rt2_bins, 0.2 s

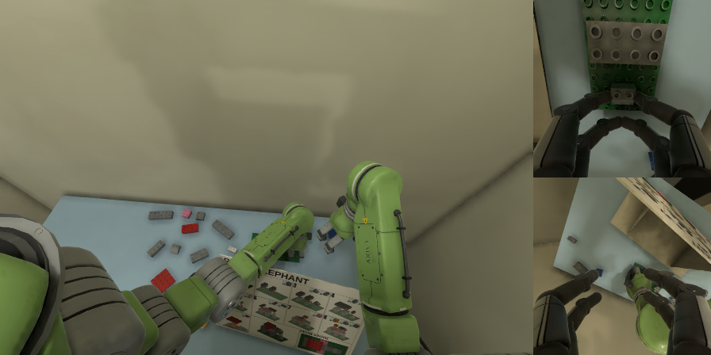R 379 -140 307, 0 0 -100, -55 83 0, 61, tips 18 -39 146, 18 38 147, -18 38 147, -18 -38 147. L 434 -45 27, 1 -8 -100, 100 7 0, 25, tips 18 21 145, 18 -20 146, -18 -5 141, -18 5 141. Base. Camera 103 12 929, 57 10 -81, 17 -99 0

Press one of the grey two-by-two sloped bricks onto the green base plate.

0 140 118 121 128 128 128 93 128 122 128 128 135 128 128 135 128 128 122 128 128 128 128 128 128 128 230 128 145 134 128 105 139 128 114 135 128 142 135 128 128 128
